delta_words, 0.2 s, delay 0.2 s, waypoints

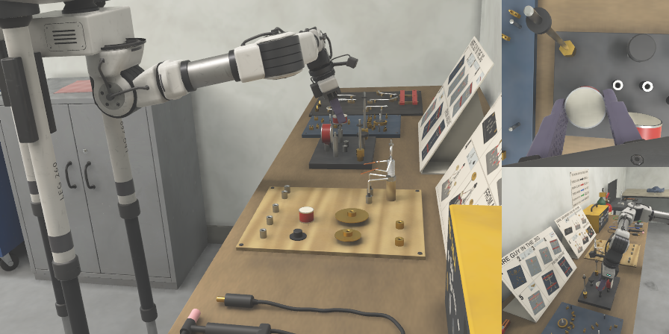R 214 436 1554, 32 95 0, 1 -1 -100, 39. Base. Camera 521, -3 34 94, 100 8 0

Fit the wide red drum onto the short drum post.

R down 8 near 1 tipaway 0 close 10 B500500500
